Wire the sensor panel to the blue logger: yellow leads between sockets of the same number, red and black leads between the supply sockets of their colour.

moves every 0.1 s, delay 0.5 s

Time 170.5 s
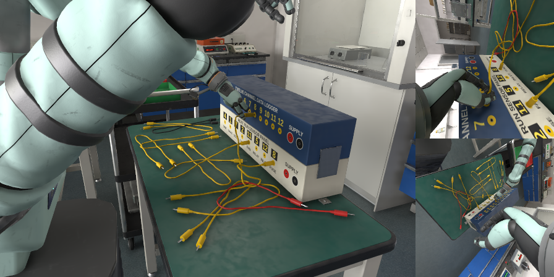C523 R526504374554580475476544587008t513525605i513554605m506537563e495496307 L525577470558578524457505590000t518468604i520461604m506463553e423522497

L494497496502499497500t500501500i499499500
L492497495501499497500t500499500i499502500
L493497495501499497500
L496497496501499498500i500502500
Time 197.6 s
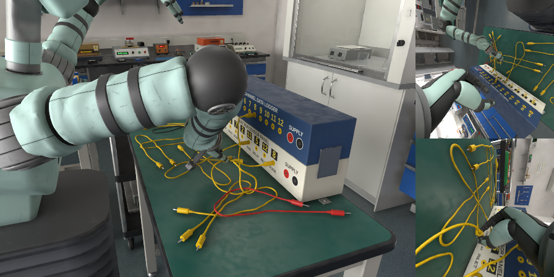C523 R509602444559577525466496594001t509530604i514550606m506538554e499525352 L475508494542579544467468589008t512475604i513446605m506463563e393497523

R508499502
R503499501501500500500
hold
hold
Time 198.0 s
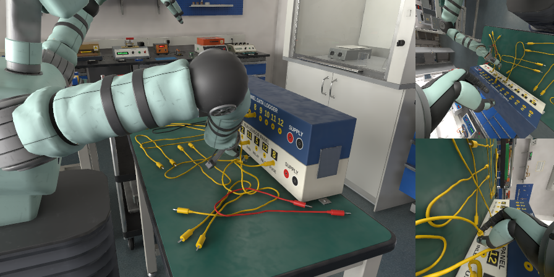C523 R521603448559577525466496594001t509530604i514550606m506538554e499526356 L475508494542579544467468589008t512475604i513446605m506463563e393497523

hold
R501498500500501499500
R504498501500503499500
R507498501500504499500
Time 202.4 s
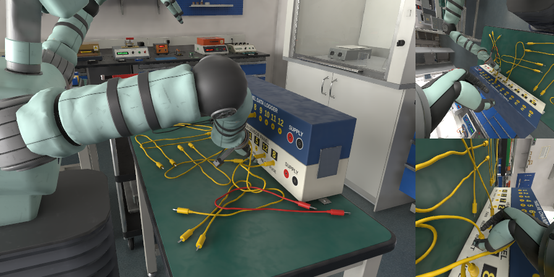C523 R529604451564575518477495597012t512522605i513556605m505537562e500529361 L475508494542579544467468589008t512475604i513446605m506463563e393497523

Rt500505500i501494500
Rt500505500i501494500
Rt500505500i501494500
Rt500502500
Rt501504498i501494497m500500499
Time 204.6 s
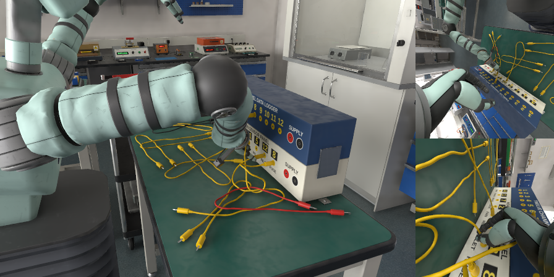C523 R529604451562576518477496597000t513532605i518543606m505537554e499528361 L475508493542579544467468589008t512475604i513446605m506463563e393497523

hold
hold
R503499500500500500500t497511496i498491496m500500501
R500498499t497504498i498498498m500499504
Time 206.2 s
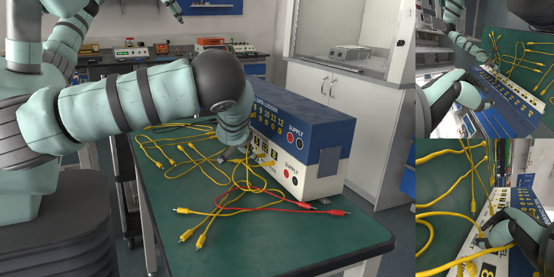C523 R530603451561577519476495597011t512523604i513556606m505537562e499527361 L475509494542579544467468589008t512475604i513446605m506463563e393497523

R496492498
R498493498
hold
hold
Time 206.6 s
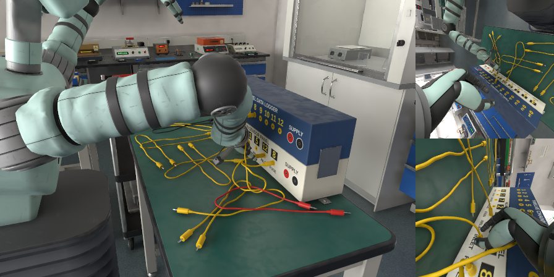C523 R529602451564575518478495597009t512524604i513554605m505536562e499528360 L475508494542579544467468589008t512475604i513446605m506463563e393497523

hold
R501500500500500502500
R504501500499499503500
R504503500499499503500
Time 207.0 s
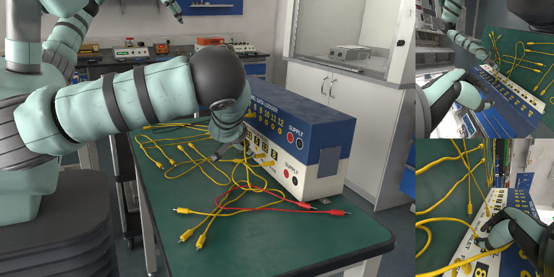C523 R528599450564575518478495597009t512524604i513554605m505536562e499525359 L475508494542579544467468589008t512475604i513446605m506463563e393497523

R502505500
R501505500500500501500
R500504499
hold
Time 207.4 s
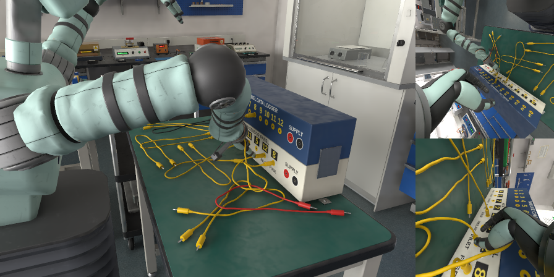C523 R528600450563576518478495597009t512524604i513554605m505536562e499525360 L475508494542579544467468589008t512475604i513446605m506463563e393497523

hold
hold
hold
Rt500502500i500497500
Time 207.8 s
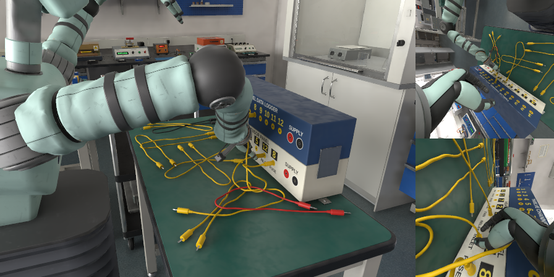C523 R529602451560578518477495597009t512524604i513554605m505536562e499526361 L475509494542579544467468589008t512475604i513446605m506463563e393497523

Rt500505500i500495500
Ri500494500
Rt500504500i501494500
Rt500504500i501494500
Rt500504500i501494499
Rt500499500i501493499
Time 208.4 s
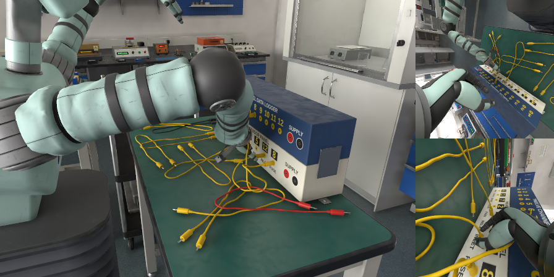C523 R529603451560578518477495597008t512525604i513554605m505536562e499526361 L475508494542579544467468589008t512475604i513446605m506463563e393497523

Rt500503499i500496499
Rt501508497i501491497m500500499
Rt501513496i502488495m500500497
Rt501513496i502488495
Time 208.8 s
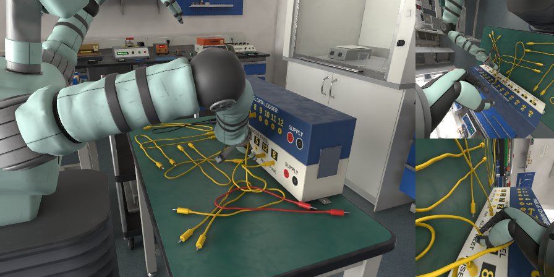C523 R529603451560578518477495597000t513529605i513548606m505536562e499526361 L475508494542579544467468589008t512475604i513446605m506463563e393497523

Rm500500497
Rm500500497
Rt501509497i501491497
Rt501506498i501494498m500500497
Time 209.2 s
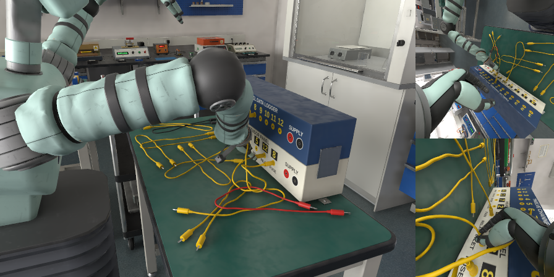C523 R529603451560578518477495597000t513530605i514544606m506536561e499526361 L475508494542579544467468589008t512475604i513446605m506463563e393497523

hold
Rm500501499
R500500500501501498500
R501501500501502496500
R503500501
R506499502t500508498i501492498
R509499502501500499500t500510497i501492497m500500499
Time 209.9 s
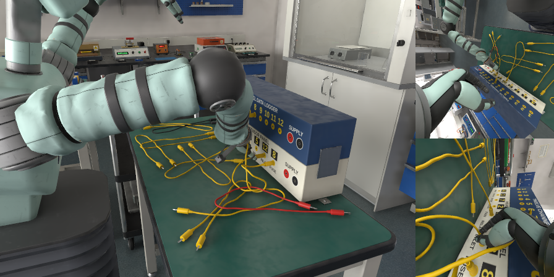C523 R529603451560578518477495597000t512530604i514545606m506537556e499526361 L475508494542579544467468589008t512475604i513446605m506463563e393497523

R511499502t500512497i501491497m500500498
Rt500513496i501491496
R510500501t500515495i502491496m500500498
Rt500516495
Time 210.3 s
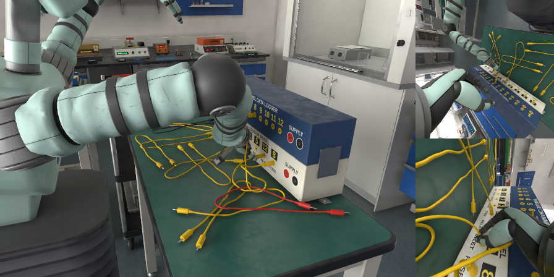C523 R530603451563576518478495598000t513529605i514544605m506537556e499528361 L475508493542579545467468589008t512475604i513446605m506463563e393497523

hold
hold
hold
R503500498
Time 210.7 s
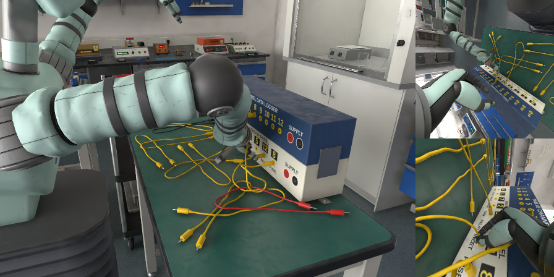C523 R530603452563576518478494597000t514527605i514541605m506537554e499529362 L474508493542579545467468589008t512475604i513446605m506463563e393497523

R501500497
R499500497
R497500497
R497499497
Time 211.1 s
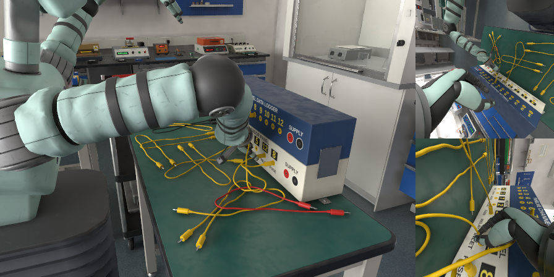C523 R531603452563576518478494597000t515528605i516543605m506537553e500529362 L475508494542579544467468589008t512475604i513446605m506463563e393497523

hold
hold
hold
L496500504
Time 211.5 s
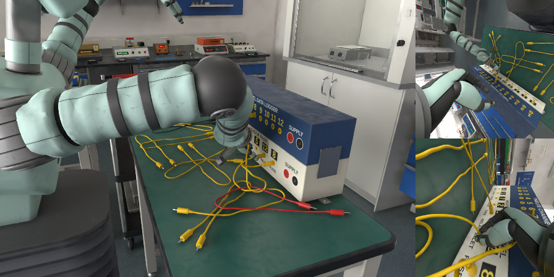C523 R531603452563575518478495597000t513530605i516544606m506537553e500529361 L475509494542579544467468589008t512475604i513446605m506463563e393497523

Rt501507498i500492497m500500502 L493502511501501499500
Rt501500499i499501499m500499506 L489504520502501498500
Rt501494500i498508500m500499507 L485506529503501497500
Rt501494500i499509499m500500505 L482508535503501497500
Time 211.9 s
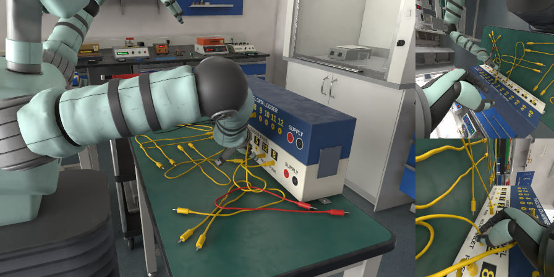C523 R531603451563575518479495598000t512531604i516544606m506537553e500529360 L475509494542579544467468589008t512475604i513446605m506463563e393497523

R498498499t500494500i498508499m500500504 L481508537503501497500
R496495498t500497500i499504500m500500502 L482508536504502497500
R493492497t500499500m500500502 L484507532504502498500
R487489495e497487499 L488505522
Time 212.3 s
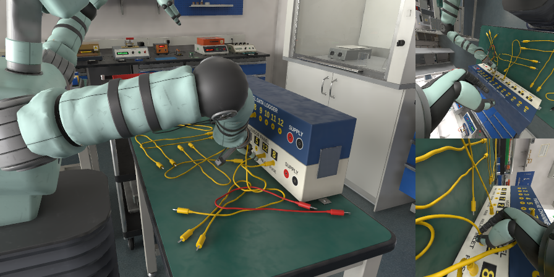C523 R530604451563575518479495598000t512530604i515546606m506537557e500529360 L472510501544577546467467588008t512475604i513446605m506463563e389500526

R479487492i500499500e496484497 L493502513501500499500
R471487488e497488492 L496500506501500499500
R465488486e498491488
R462491484
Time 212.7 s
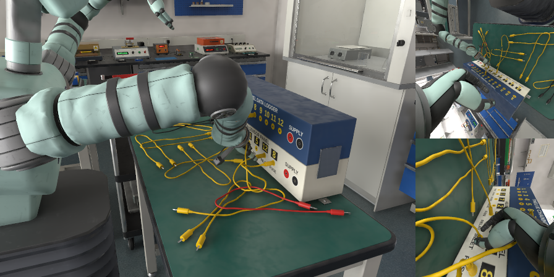C523 R529602451563575518478495598009t513524604i513555605m506536562e500529360 L465515518550572548468464588008t512475604i513446605m506463563e379510531

R463491484500499500500
R470490486500495500500
R478489487499491501500
R487487488499487501500
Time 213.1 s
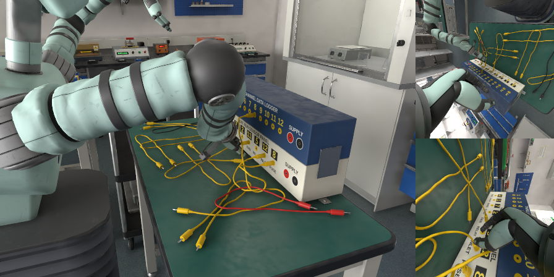C523 R519598448563575518479494598009t513524604i513554605m506537562e498523357 L462516524551571548468463587008t512475604i513446605m506463563e375513532

R494485489500484500500
R498484490500482500500
R500484490499482500500
R500483490499482500500
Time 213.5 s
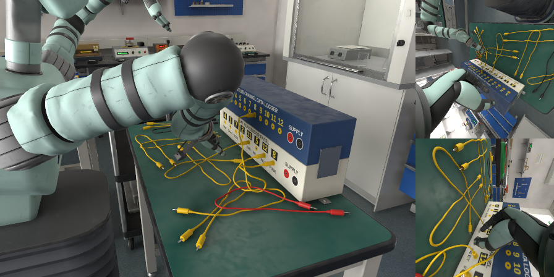C523 R504594442562575521474495596009t513524604i513554605m506537562e497520351 L462516524551571549468463587008t512475604i513446605m506463563e375513532

R500483491500482500500
R500483491500482500500
R500484490499482501500
R500484490499482501500
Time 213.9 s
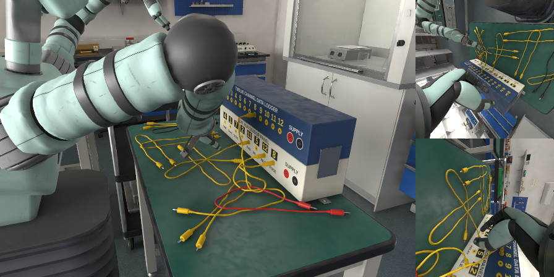C523 R501588438555575536451495587009t513524604i513554605m506537562e494515343 L462516523551571549468463587008t512475604i513446605m506463563e375513532

R499484491500482500500
R499484491500482500500
R500484491500482500500
R500483491500482500500
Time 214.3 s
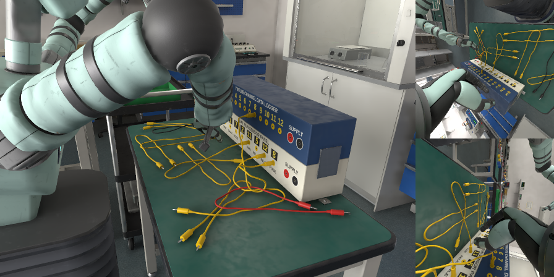C523 R501581434544575549429496570009t513524604i513554605m506537562e489508338 L462516524551571549468463587008t512475604i513446605m506463563e375513532

R500484491499481500500
R499485491499481500500
R499485491500482500500
R499487489500482500500
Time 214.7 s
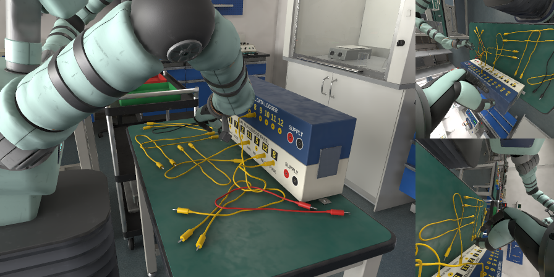C523 R501574431529575559412496548009t513524604i513554605m506537562e487504337 L462516524551571549468463587008t512475604i513446605m506463563e375513532

R499490487500482500500
R499493486500482500500
R499496485500482500500
R499498484500482500500
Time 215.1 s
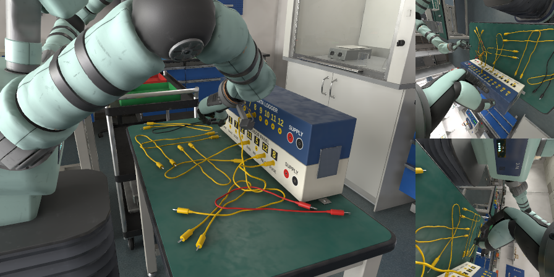C523 R500567427511576564402497521009t513524604i513554605m506537562e487504338 L462516524551571549468463587008t512475604i513446605m506463563e375513532

R499499483500482500500
R499499483500482500500
R498499483500482500500
R498499483499481499500
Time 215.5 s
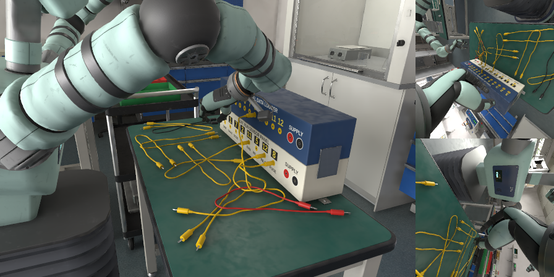C523 R500564422494576565400497493009t513524604i513554605m506537562e488505340 L462516523551571549468463587008t512475604i513446605m506463563e375513532

R498498483499481499500
R498498483500482500500e501500509
R498499483500482500500e501499511
R498499483500482500500
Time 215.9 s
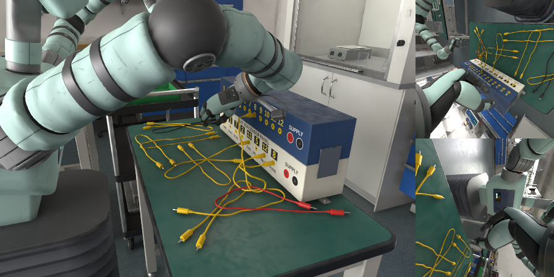C523 R499564415476575561406498466009t513524604i513554605m506537562e490508342 L462516524551571549468463587008t512475604i513446605m506463563e375513532

R498499484500482499500
R498499484500481499500
R498499483500481500500
R498499483500482500500
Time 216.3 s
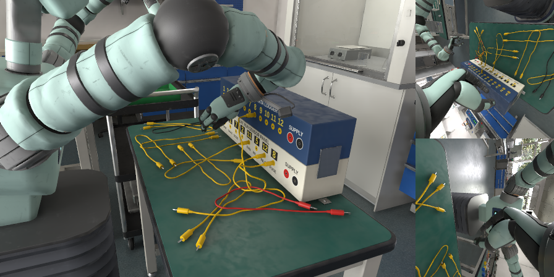C523 R498564407460576552419498441009t513524604i513554605m506537562e491508344 L462516524551571549468463587008t512475604i513446605m506463563e375513532

R497500484500482500500
R497501485500481499500
R497502486500481499500
R498505488501482500500
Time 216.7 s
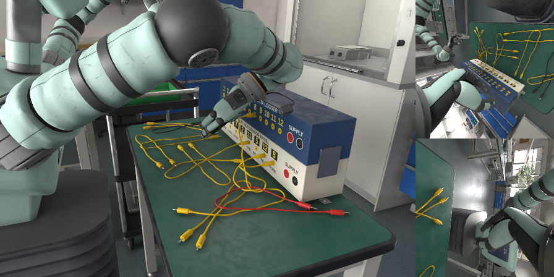C523 R497564400448576539439499421009t513524604i513554605m506537562e491507347 L462516523551571549468463587008t512475604i513446605m506463563e375514532

R498509490500482500500
R499512492500482500500
R499513494501481500500
R498514495501481499500
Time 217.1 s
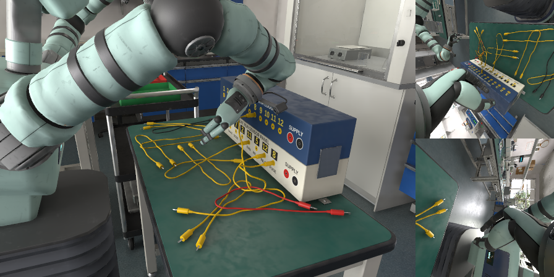C523 R496564393440576523464499407009t513524604i513554605m506537562e490505350 L462516524551571549468463587008t512475604i513446605m506463563e375514532

R498515495500482499500
R498515495500482500500
R498515495501482500500
R498515495501482499500
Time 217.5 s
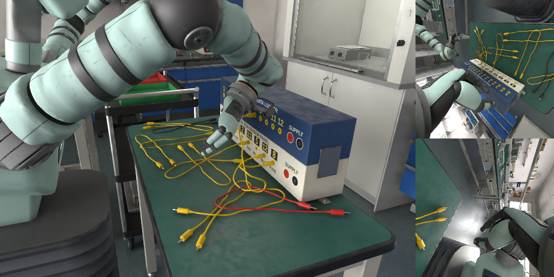C523 R496569388435576506491500400009t513524604i513554605m506537562e489503353 L462516524551571549468463587008t512475604i513446605m506463563e375514532

R498515494500482499500
R498515494500482500500
R498514495501482500500
R498514495501482500500
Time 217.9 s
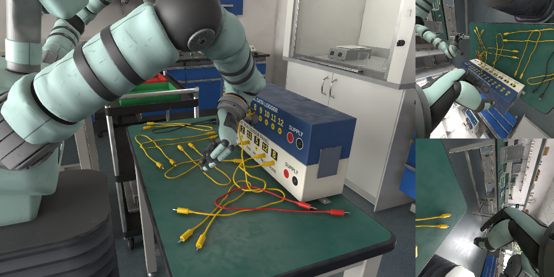C523 R495576386436576488519500402009t513524604i513554605m506537562e490504357 L462516524551571549468463587008t512475604i513446605m506463563e375514532

R498515494501482500500
R498515494501482500500
R498515494500482500500
R498515494500482500500
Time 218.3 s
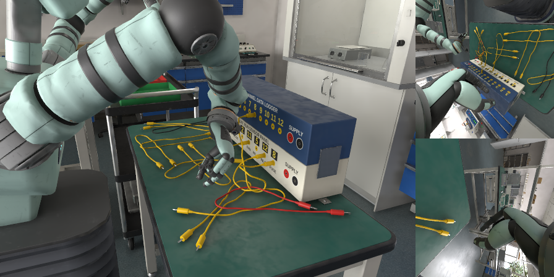C523 R495583384442576470546500411009t513524604i513554605m506537562e491506360 L462516524551571549468463587008t512475604i513446605m506463563e375514532

R497514495501482500500
R497514495501482500500
R497515494501483500500
R497514494501484500500
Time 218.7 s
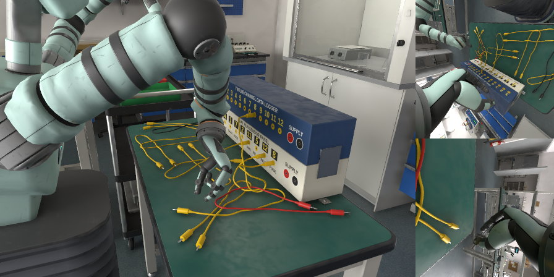C523 R494591381452576456569501427009t513524604i513554605m506537562e491507361 L462516524551571549468463587008t512475604i513446605m506463563e375514532

R498511494500485500500
R498508495500489500500
R498505497501493500500
R499502498
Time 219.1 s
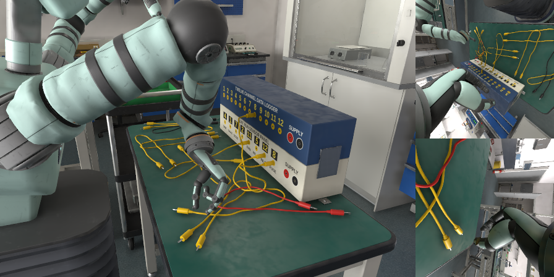C523 R494598379466576445586502449009t513524604i513554605m506537562e492509363 L462516524551571549468463587008t512475604i513446605m506463563e375514532

hold
hold
hold
hold
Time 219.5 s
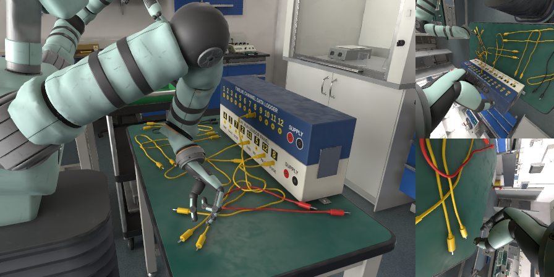C523 R494603377477576439594502467009t513524604i513554605m506537562e493511365 L462516524551571549468463587008t512475604i513446605m506463563e375514532

hold
R500499498
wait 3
R499502499
R499506499
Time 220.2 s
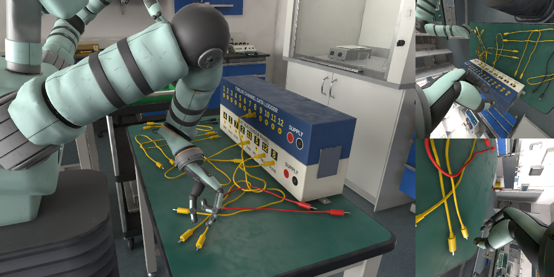C523 R494603377478577440595502469009t513524604i513554605m506537562e493511365 L462516524551571549468463587008t512475604i513446605m506463563e375514532

R499511498500499500500
R499513498
R499511499500499500500
R499508499
R499504499
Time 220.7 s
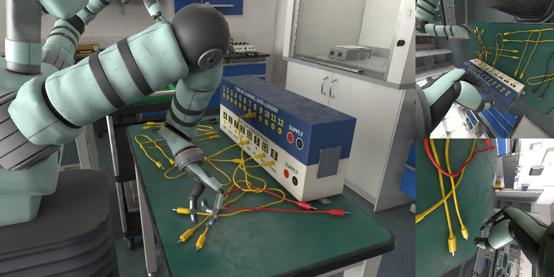C523 R494604377478577440595502469009t513524604i513554605m506537562e493512365 L462516524551571549468463587008t512475604i513446605m506463563e375513532

hold
hold
R500501499
R500504499
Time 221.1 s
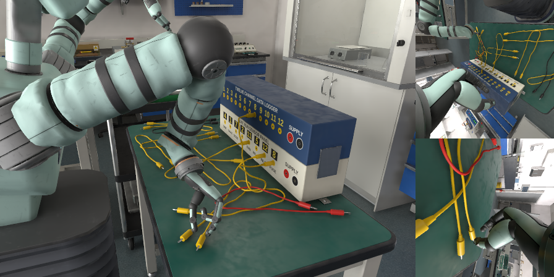C523 R494609377479576439595502470009t513524604i513554605m506537562e495516367 L462516524551571549468463587008t512475604i513446605m506463563e375514532

R500506499
R499507499
R499505499
R500503499
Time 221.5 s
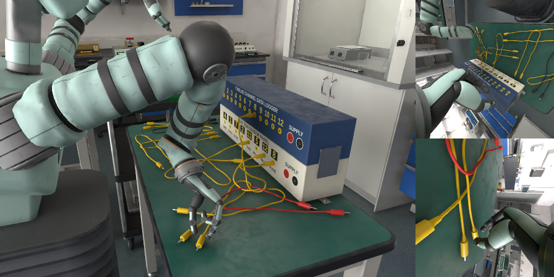C523 R493611377479576439595502470009t513524604i513554605m506537562e495517367 L462516524551571549468463587008t512475604i513446605m506463563e375514532

hold
hold
hold
Rt500502500i500498500
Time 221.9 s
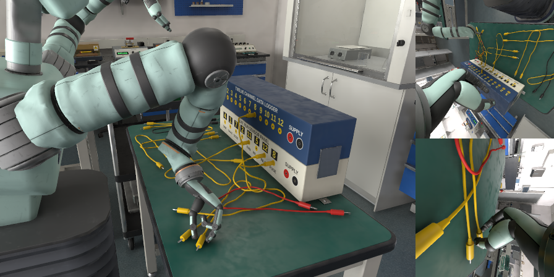C523 R494614377479576439595502470009t513524604i513554605m506537562e496520368 L462516524551571549468463587008t512475604i513446605m506463563e375514532

Rt500504500i501496500
Rt500504500
Rt500504500i501495500
Rt500504500i501494500
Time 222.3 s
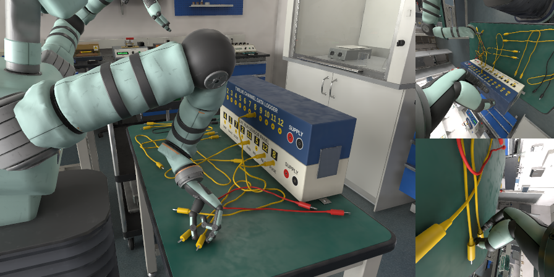C523 R494614377479576439595502470009t513524604i513554605m506537562e496520369 L462516524551571549468463587008t512475604i513446605m506463563e375513532

Rt500504500i501493500
Rt500502499i501495498
Rt501508497i502489496m500500498
Rt501514495i503483493m500500497
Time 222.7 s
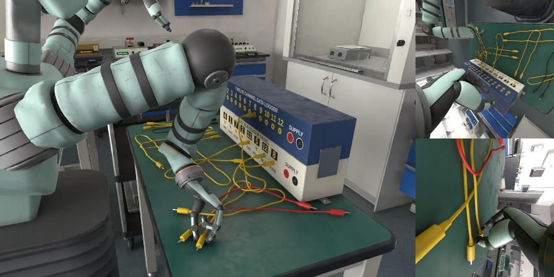C523 R494614377479576439595502470005t513528604i513553606m506537562e496520369 L462516524551571549468463587008t512475604i513446605m506463563e375513532

Rt501514495i503481493
Rm500500497
Rt501513495
R498501498m500500497
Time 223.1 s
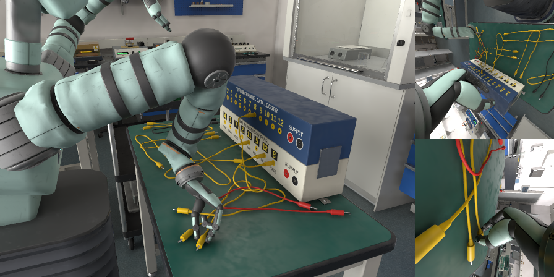C523 R494614377479576439595502470003t513529604i513552606m506537562e496520369 L462516524551571549468463587008t512475604i513446605m506463563e375513532

hold
hold
R499497498m500500497
R499492498
R499484499t501512496i503485494
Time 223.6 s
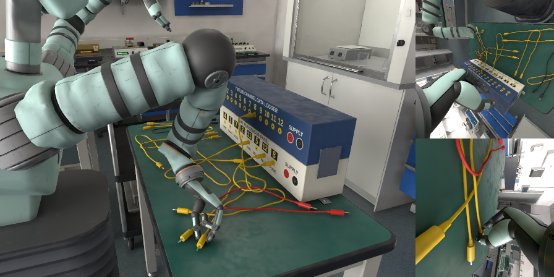C523 R494614377479576439595502470000t513531604i513551606m506537558e496520369 L462516524551571549468463587008t512475604i513446605m506463563e375513532

R498479499500501500500t501507498i502490497m500501498
R497477500500504500500t501506498i502492497
R497478502500507500500t501508498i501491497
R496483503500512500500t501507498i501492498
R495487505500516499500
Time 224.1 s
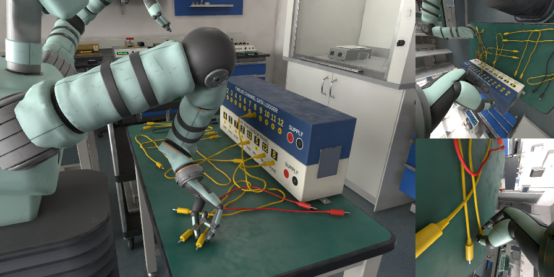C523 R494613377479576439595502470001t513530604i513550606m506537555e496519368 L462516524551571549468463587008t512475604i513446605m506463563e375514532

R494490506499517499500
R493492507499518500500i501492497m500500501
R493493509500519500500e503506501
R493494510500519500500e504509501
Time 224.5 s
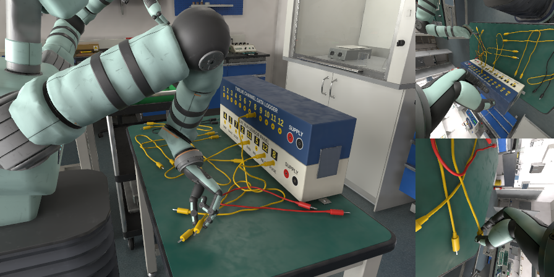C523 R493603377476577440594502465002t513529604i514550605m506538553e493512366 L462516524551571549468463587008t512475604i513446605m506463563e375514532

R492495511500518500500
R492495511500518500500
R493494511500518500500
R493495511500518500500
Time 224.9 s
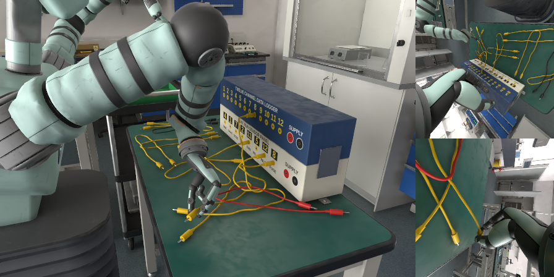C523 R490599381462576448581501442003t513529604i514550606m506538553e493511366 L462516524551571549468463587008t512475604i513446605m506463563e375513532

R492496511500519500500
R492496511500519500500
R494496511500518500500
R494496511500518500500
